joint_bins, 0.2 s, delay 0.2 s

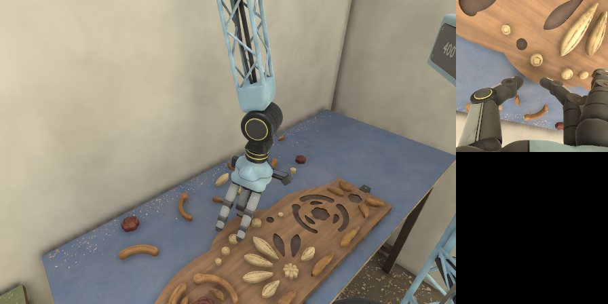R joints 21 71 0 122 -8 -19 -87, 489 -143 78, 11 2 -99, 27 96 5, 32, tips 0 -30 176, 30 117 163, 0 26 178, -30 117 163. Torso joints 850. Base. Camera 404 424 661, 20 -80 -56, -98 -21 -4

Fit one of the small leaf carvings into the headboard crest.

135 131 133 101 116 161 122 53 128 128 128 128 129 127 128 128 128 128 129 127 128 128 128 128
